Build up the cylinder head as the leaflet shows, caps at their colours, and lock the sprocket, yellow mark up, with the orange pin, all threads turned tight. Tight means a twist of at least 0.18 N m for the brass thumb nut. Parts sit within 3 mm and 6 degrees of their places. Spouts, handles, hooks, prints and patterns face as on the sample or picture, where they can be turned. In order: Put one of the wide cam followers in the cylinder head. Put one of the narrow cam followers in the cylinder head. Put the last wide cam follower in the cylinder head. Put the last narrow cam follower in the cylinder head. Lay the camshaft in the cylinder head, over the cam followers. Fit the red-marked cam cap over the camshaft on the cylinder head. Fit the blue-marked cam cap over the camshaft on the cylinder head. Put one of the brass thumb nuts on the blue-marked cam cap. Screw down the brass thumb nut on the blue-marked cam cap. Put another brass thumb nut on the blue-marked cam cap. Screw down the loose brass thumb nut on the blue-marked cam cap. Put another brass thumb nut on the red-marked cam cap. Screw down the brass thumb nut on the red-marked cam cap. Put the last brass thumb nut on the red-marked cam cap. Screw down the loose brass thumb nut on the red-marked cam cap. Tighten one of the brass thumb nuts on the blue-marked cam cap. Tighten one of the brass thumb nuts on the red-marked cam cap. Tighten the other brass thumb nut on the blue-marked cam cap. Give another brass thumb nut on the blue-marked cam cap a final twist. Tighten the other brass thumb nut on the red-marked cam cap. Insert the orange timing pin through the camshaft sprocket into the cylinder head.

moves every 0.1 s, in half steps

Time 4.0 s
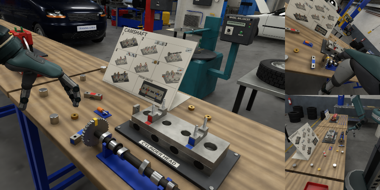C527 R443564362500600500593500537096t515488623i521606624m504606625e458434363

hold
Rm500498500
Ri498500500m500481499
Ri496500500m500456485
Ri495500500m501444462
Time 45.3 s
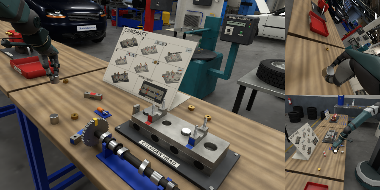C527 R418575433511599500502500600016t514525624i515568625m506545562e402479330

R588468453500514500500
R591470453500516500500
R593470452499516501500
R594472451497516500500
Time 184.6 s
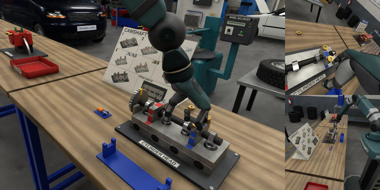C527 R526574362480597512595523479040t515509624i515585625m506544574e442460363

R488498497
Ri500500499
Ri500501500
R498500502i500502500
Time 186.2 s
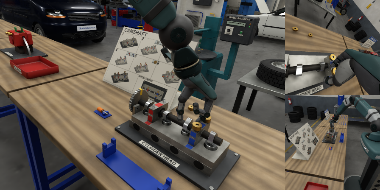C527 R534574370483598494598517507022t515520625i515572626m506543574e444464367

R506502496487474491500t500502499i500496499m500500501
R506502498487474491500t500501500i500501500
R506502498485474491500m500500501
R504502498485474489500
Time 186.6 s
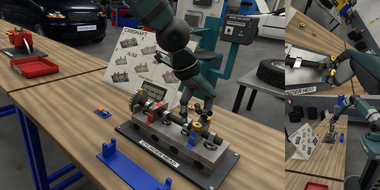C527 R536575369492598481596512525019t515523624i516571625m506543575e444464368

R500502498485474487500
R500502496485474487500
R500502496483476487500
R498502496483476487500
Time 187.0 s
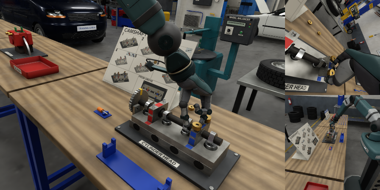C527 R537575367506595469591507541020t515522624i516571625m506543574e444463368

R498502496483476485500
R498502496481478483500
R498504496481478481500
R498504496481478481500
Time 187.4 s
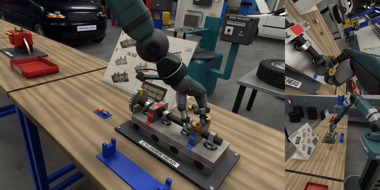C527 R537576366524588459583503555020t515522624i516571625m506543574e443461368

R496504496479480479500
R496502496479482479500
R498502498487488487500
hold
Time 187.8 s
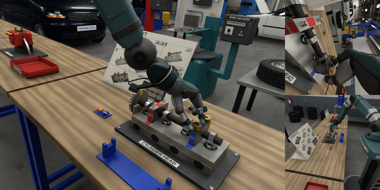C527 R537576365539579453577500564020t515522624i516571625m506543574e443461369

hold
Rt500506500i500496500
hold
Ri500495500
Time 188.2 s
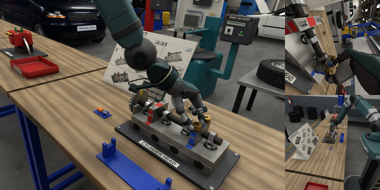C527 R537576365539579453577500564014t515527624i516568625m506543574e443462369

Rt500504500i500495500
Rt500504500i500495500
Rt500504500i500495500
Rt500505499i500494499
Rt501516495i502483494m500500497
Rt503527489i505473488
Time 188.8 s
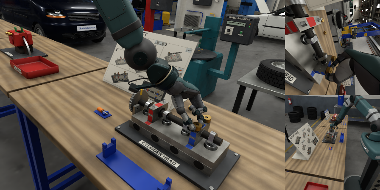C527 R537576365539579453577500564008t515530624i515564625m506543573e443462369

Rt503529488i505471487m500500497
R500498500502502500500t504531487i506471487m500500497
R500498498510510507500m500500497
R502496498519518513500m500500497
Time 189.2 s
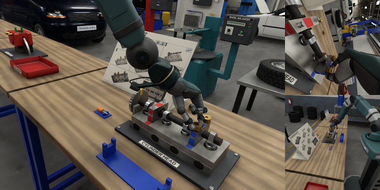C527 R537576365534583455580500560008t514531624i515563625m506544569e443462368

R504496496523524518500m500500497
R504496496525526516500
R504496496523526514500m500500497
R504496494523526512500
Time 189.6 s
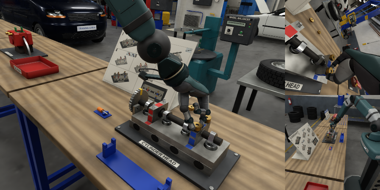C527 R537576365517593466590500545008t513530624i515563625m506544566e443462368

R502496494523528510500m500500497
R502498494523530510500
R503498492524530508500
R503498492522530506500t509531487i505472488m500501498
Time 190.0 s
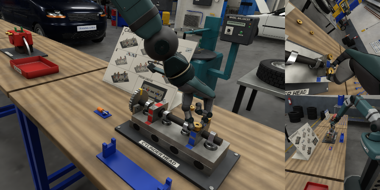C527 R538576365506597478596500527008t511530624i515563625m507544564e444463367

R501498492522530506500
R501498492522532504500
R501498492522532502500
R499498492522532502500t513531487
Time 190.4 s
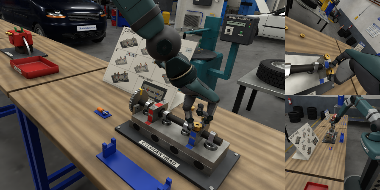C527 R538576365501600496600499502007t508531624i518562625m506545563e444463365

R499498492522532502500
R499498490522532500500
R497500490522530498500t516531487
R497500492522530496500
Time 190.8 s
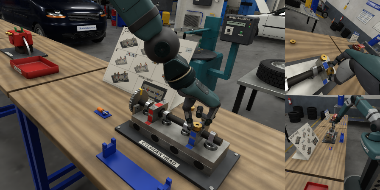C527 R538576365502599510598500482007t507532623i519563625m506545563e444463364

R497500490522530496500t518530487
R497500490523532494500t520530487
R497500492523530492500
R495500492523530490500
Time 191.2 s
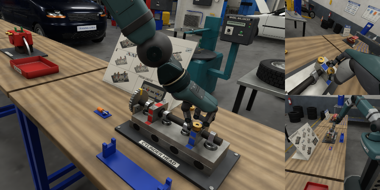C527 R537576366512596526591500459006t514533623i519563626m506545563e443462364

R495502490523530490500t520530487i502470486
R495502486523528488500t511528488i502471487
R487502485523528488500t494517493i503473487
R479500488523526486500t492503499
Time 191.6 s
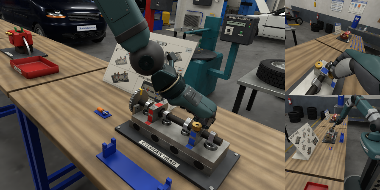C527 R539576366528588538581500441000t526556615i517556624m507545562e443462363

R477502488523524484500t492502500
R477502488521522483500t493504499i505475488
R477502488515514489500
Rt493505498
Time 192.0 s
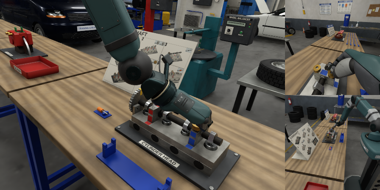C527 R539576364543579545573500431000t525557615i516557624m507545562e444463362

Ri505474487
Rt493500501i504478490m500501498
R496498502500500500500t492493504i503485494 B500500500
Rt491486506i500493498m500501497
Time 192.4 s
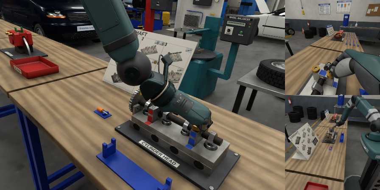C527 R539576364543578545572500431000t526556616i517557625m507545561e444463362

Rt490480507i499500501m500501499
Rt491482506m500499503
Rt493487504i500498500m500498505
Rt494489504m500499503
